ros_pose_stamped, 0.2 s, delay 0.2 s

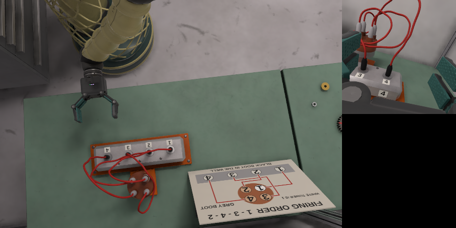R 482 -620 202, 56 -83 0, -83 -56 1, 112. Camera 779 -643 1175, -8 16 -98, 89 45 0
pose: {position: {x: 0.4822, y: -0.6198, z: 0.2024}, orientation: {x: 0.628, y: -0.328, z: 0.621, w: 0.334}}
gripper: {position: 0.1115}

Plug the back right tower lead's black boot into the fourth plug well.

finished: true
